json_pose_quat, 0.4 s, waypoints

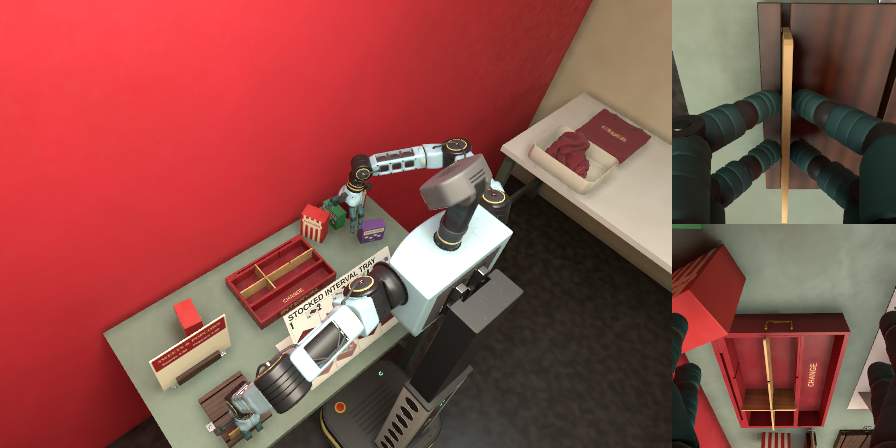R 487 -95 197, 0 22 -98, -100 0 0, 112, tips 19 -66 131, 19 66 131, -19 66 131, -19 -66 131. L 151 552 43, 0 0 -100, 100 0 0, 5, tips 19 12 129, 19 -9 128, -19 -9 129, -19 11 129. Base. Camera -266 738 1548, 43 -45 -78, -64 -76 9
{"right": {"position": [0.487, -0.095, 0.197], "rotation": [0.075, -0.703, 0.703, 0.078], "gripper": 0.112, "thumb": [0.019, -0.066, 0.131], "index": [0.019, 0.066, 0.131], "middle": [-0.019, 0.066, 0.131], "ring": [-0.019, -0.066, 0.131]}, "left": {"position": [0.151, 0.552, 0.043], "rotation": [0.002, 0.707, 0.707, -0.001], "gripper": 0.005, "thumb": [0.019, 0.012, 0.129], "index": [0.019, -0.009, 0.128], "middle": [-0.019, -0.009, 0.129], "ring": [-0.019, 0.011, 0.129]}, "base": [0.000, 0.000, 0.000]}

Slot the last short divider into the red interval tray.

{"right": {"rotation": [0.077, -0.698, 0.708, 0.076]}, "left": {"position": [0.151, 0.552, 0.042], "rotation": [0.001, 0.707, 0.707, 0.000], "gripper": 0.015, "thumb": [0.019, 0.015, 0.131], "index": [0.019, -0.017, 0.131], "middle": [-0.019, -0.016, 0.132], "ring": [-0.019, 0.016, 0.131]}}
